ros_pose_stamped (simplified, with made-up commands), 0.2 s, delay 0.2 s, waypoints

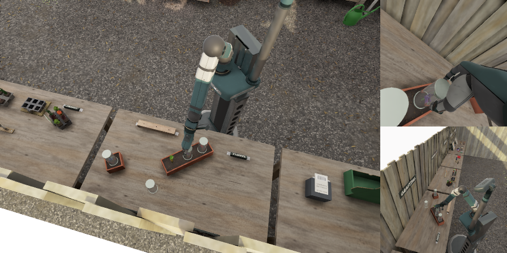R 470 328 185, 0 0 -100, 80 60 0, 42, tips 14 7 124, 15 85 125, 6 44 67. Base. Camera 703 731 1376, -24 -39 -89, -88 48 2
pose: {position: {x: 0.4703, y: 0.3276, z: 0.1848}, orientation: {x: -0.448, y: -0.894, z: -0.002, w: 0.000}}
gripper: {position: 0.0421}
thumb: {thumb_x: 0.0141, thumb_y: 0.0072, thumb_z: 0.1243}
index: {index_x: 0.0146, index_y: 0.0851, index_z: 0.1254}
middle: {middle_x: 0.0061, middle_y: 0.0435, middle_z: 0.0670}
base: {forward: 0.0000, left: 0.0000, turn_left: 0.000}

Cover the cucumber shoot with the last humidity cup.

pose: {position: {x: 0.4703, y: 0.3276, z: 0.1848}, orientation: {x: -0.446, y: -0.895, z: 0.001, w: -0.002}}
gripper: {position: 0.0433}
thumb: {thumb_x: 0.0151, thumb_y: 0.0069, thumb_z: 0.1243}
index: {index_x: 0.0146, index_y: 0.0867, index_z: 0.1253}
middle: {middle_x: 0.0061, middle_y: 0.0435, middle_z: 0.0730}
base: {forward: -0.0001, left: 0.0000, turn_left: 0.001}
